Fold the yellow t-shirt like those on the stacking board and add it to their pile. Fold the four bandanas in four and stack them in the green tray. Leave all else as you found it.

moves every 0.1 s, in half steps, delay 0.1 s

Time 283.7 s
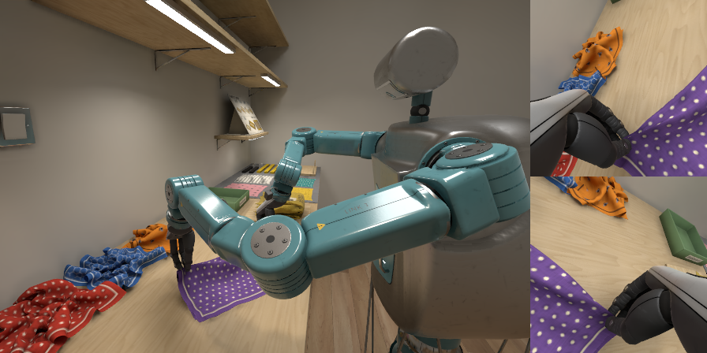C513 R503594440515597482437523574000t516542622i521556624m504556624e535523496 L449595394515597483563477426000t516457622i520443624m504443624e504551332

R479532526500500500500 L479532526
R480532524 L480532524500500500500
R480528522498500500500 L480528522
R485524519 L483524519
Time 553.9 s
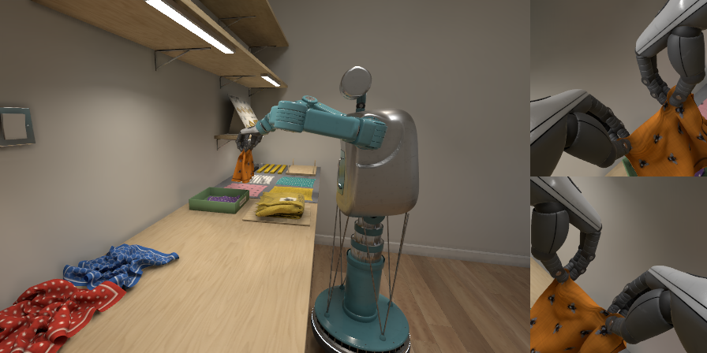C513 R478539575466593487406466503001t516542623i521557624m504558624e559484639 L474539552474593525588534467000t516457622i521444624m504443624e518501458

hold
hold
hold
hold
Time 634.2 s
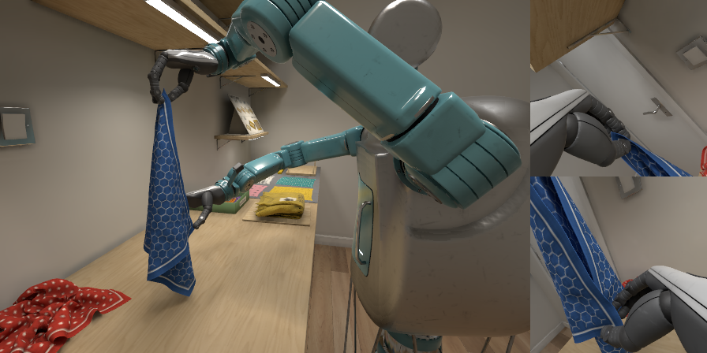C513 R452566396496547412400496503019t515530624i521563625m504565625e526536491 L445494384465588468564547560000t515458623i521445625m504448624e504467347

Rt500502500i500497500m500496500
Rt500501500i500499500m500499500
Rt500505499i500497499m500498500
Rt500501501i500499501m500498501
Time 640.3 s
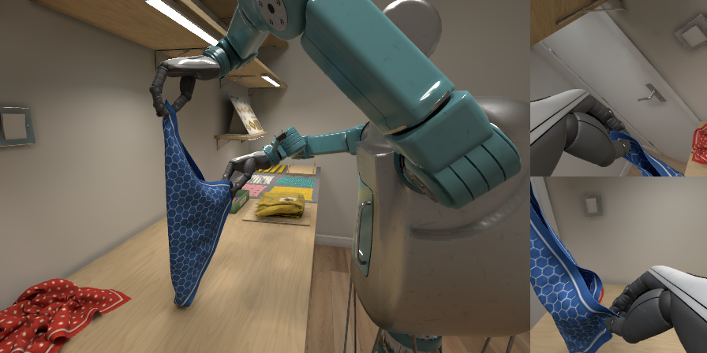C513 R476549412468570436408494539000t516541623i520555625m504554625e534531502 L449500378473593474567538564000t515458623i521445625m504448624e508462340

R491506496498496501500 L500498502
R485512492496494501500 L497496503
R480516489494492501500 L497494505498500501500
R475520486491488502500 L496494507497500503500
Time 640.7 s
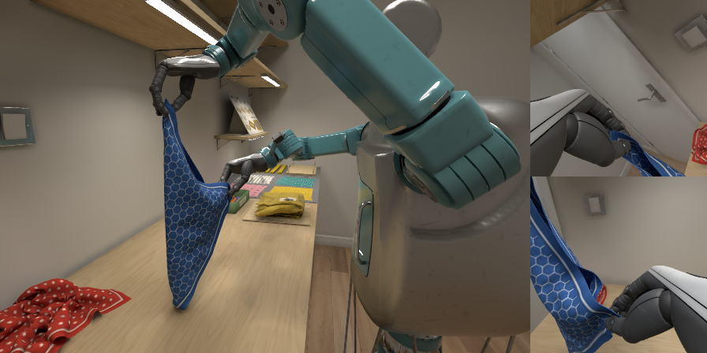C513 R474551410470568434407494536000t516541623i520555625m504554625e534532502 L449499379473593474567538564000t515458623i521445625m504448624e508462340

R471522485489486502500 L496492509497500503500
R469522484487484501500 L496492509497500503500
R469524484487484501500 L496492509497500503500
R469524484489486504500 L496492509497500503500
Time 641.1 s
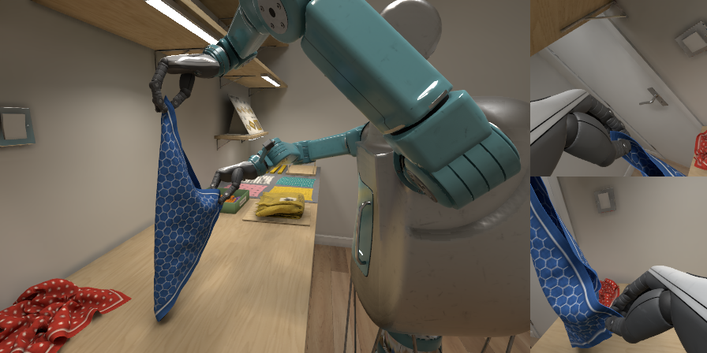C513 R468555407477563426404496526000t516541623i520555625m504554625e535535501 L448498381471591472566541563000t515458623i521445625m504448624e508462343

R467524482489486504500e494508490 L494492509497500503500
R467524482489486502500 L494492507497500503500
R467522482487486501500 L494492507497500503500
R469524482487484501500 L496492509
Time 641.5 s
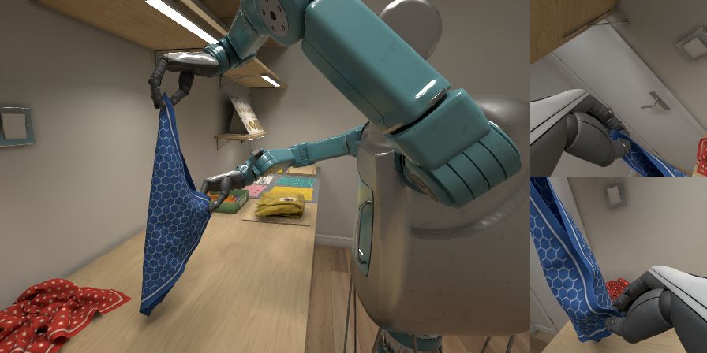C513 R462560403484556419401496516000t516541623i520555625m504554625e534537499 L447496382468590470565544562000t515458623i521445625m504448624e509462346

R469524482489484502500 L496492509498500501500
R473520485491488502500 L496492507497502503500e494508507
R477518486491490502500 L497494505e491510504
R481512491493492503500 L497496503498500501500e491510504
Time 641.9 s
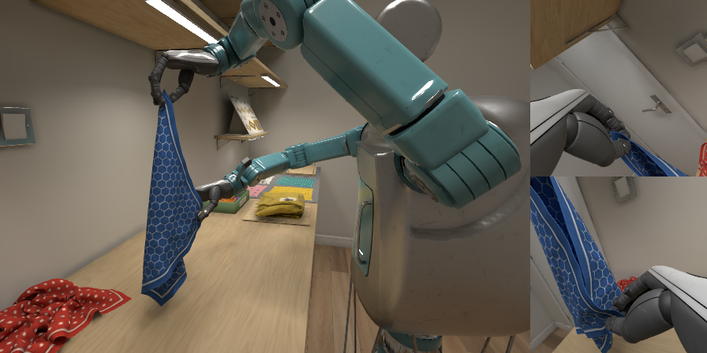C513 R456564399492550414400496507000t516541623i520555625m504554625e530538496 L446494384467589468564546561000t515458623i521445625m504448624e509463348

R487508495496496501500 L499496504e493508504
hold
hold
R500500500500500500500
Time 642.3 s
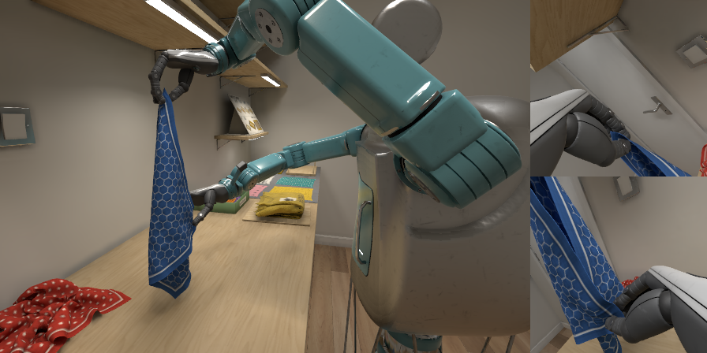C513 R454565398495547412400496504000t516541623i520555625m504554625e528537494 L446494385467588467564547561000t515458623i521445625m504448624e507465348

hold
hold
hold
hold
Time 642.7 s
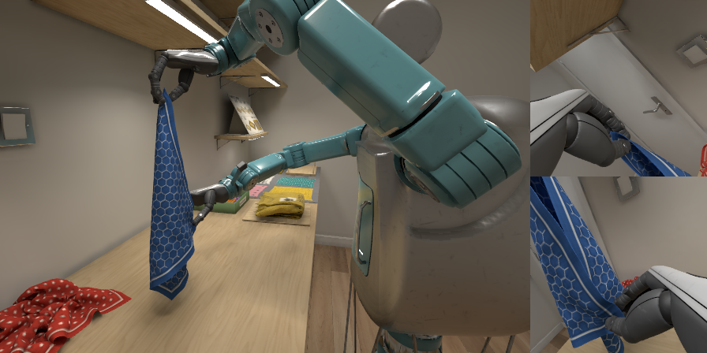C513 R454565398495547412400496504000t516541623i520555625m504554625e528537494 L446494385467588467564547561000t515458623i521445625m504448624e507465348

Rt500504499i500496499m500500499
Rt500497500i501501500m500503500
Rt499494501i501503500m500504500
Rt499494501m500503501
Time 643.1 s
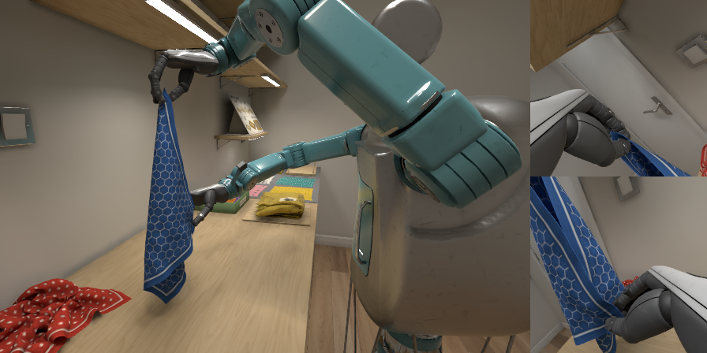C513 R454565398495547412400496504001t516540623i521556625m504556624e528537494 L446494385467588467564547561000t515458623i521445625m504448624e507465348

hold
Rt500494501i500505501m500505501
hold
hold
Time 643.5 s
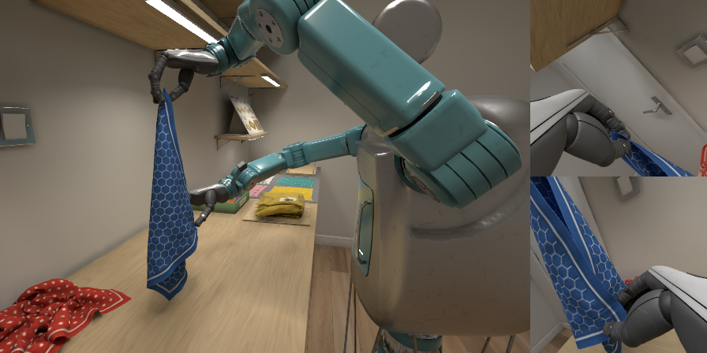C513 R454565398495547412400496504012t515533624i521560625m504560626e528537494 L446494385467588467564547561000t515458623i521445625m504448624e507465348

Ri500501500
hold
hold
hold
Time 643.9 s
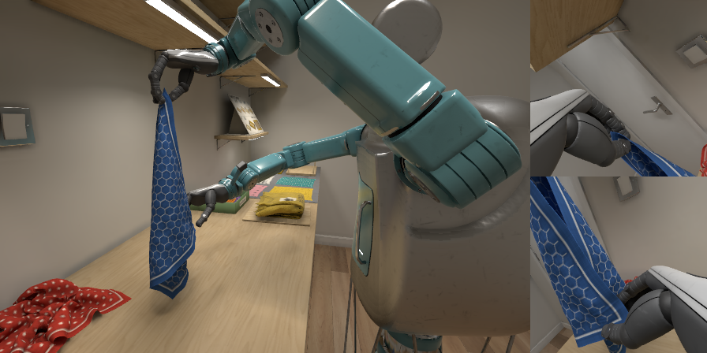C513 R454565398495547412400496504017t515531625i521562626m504563626e528537494 L446494385467588468564547561000t515458623i521445625m504448624e507465348

hold
hold
hold
hold
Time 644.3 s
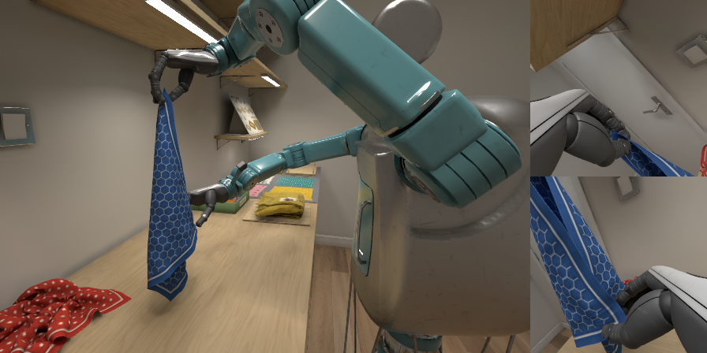C513 R454565398495547412400496504017t515531625i521562626m504563626e528537494 L446494385467588467564547561000t515458623i521445625m504448624e507465348

hold
R499500498
R499500494
R501502488
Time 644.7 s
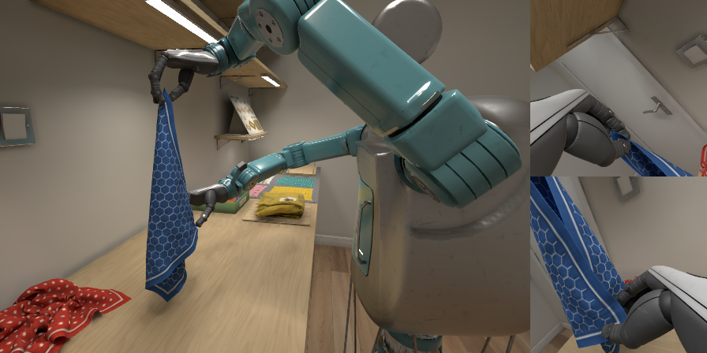C513 R454565398495547412400496504017t515531625i521562626m504563626e528537493 L446494385467588467564547561000t515458623i521445625m504448624e507465348

R499502485
R500502484500498500500
R500500484
R500500484
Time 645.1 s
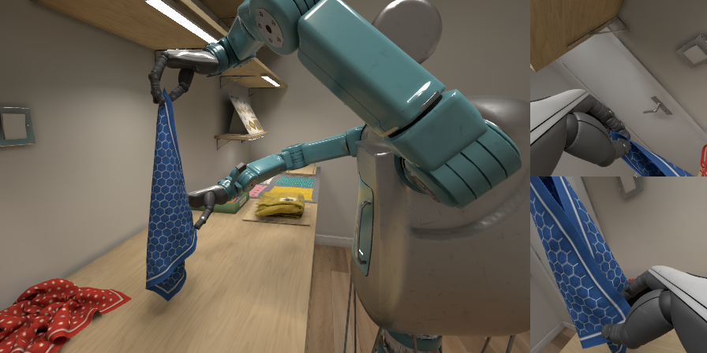C513 R454566395495547412400496503017t515531625i521562626m504563626e527538492 L446494385467588467564547561000t515458623i521445625m504448624e507465348

R497502485
R499502487498500500500
R500502492
hold
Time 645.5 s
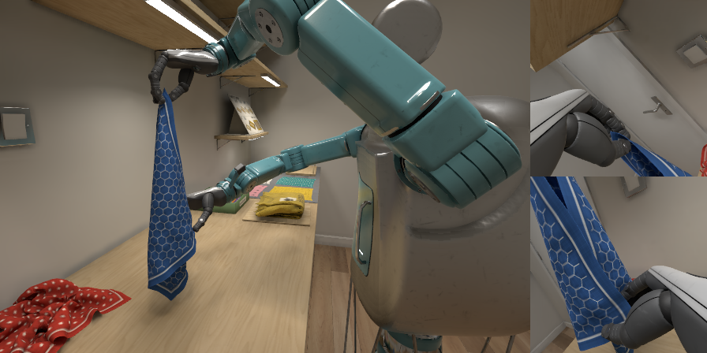C513 R454566392496547412400496503017t515531625i521562626m504563626e526539489 L446494384467588467564547561000t515458623i521445625m504448624e507465348

hold
hold
hold
hold
hold
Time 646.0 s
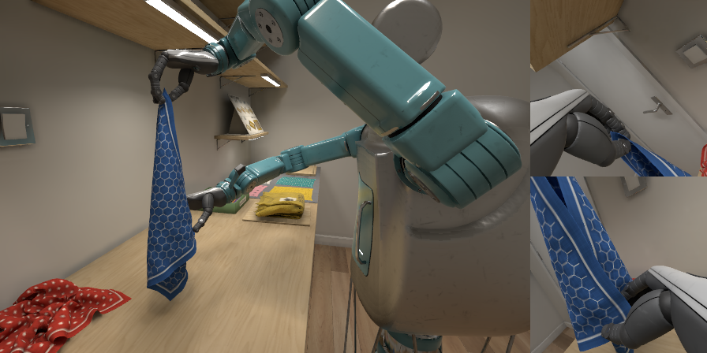C513 R454566391496547412400496503017t515531625i521562626m504563626e526540489 L446494385467588467564547561000t515458623i521445625m504448624e507465348

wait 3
R502500499
R507498497
R511498496
R513498497
